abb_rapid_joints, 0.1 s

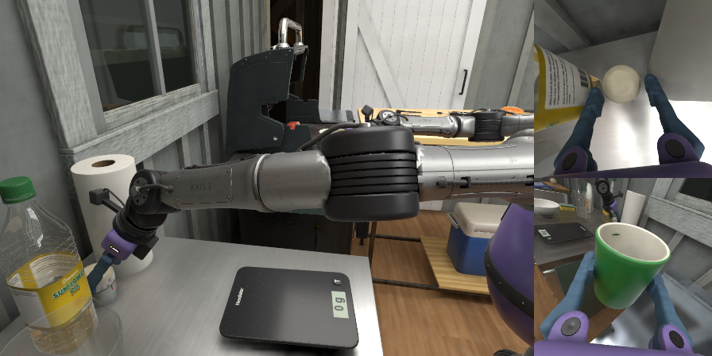R joints 74 4 -78 69 -49 29 -60, 540 218 160, 3 98 -19, 100 -3 -1, 77. L joints -57 105 33 57 87 -39 38, 499 826 63, 42 49 -77, 76 -65 0, 65. Torso joints 240. Camera -59 832 436, 77 -51 -39, -56 -83 -2
T_ROB_R: MoveAbsJ [74.5,3.8,-78.0,68.8,-49.3,29.4,-60.2], vmax, fine, tool0;
T_ROB_R: g_MoveTo 76.7;
T_ROB_L: MoveAbsJ [-56.9,105.2,32.5,56.8,87.1,-39.3,38.0], vmax, fine, tool0;
T_ROB_L: g_MoveTo 65.3;
Set_torso [240.0];

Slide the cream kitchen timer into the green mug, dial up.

T_ROB_R: MoveAbsJ [74.4,3.9,-78.0,68.9,-49.3,29.4,-60.3], vmax, fine, tool0;
T_ROB_R: g_MoveTo 67.0;
T_ROB_L: MoveAbsJ [-62.1,109.5,30.1,50.4,97.7,-35.0,33.1], vmax, fine, tool0;
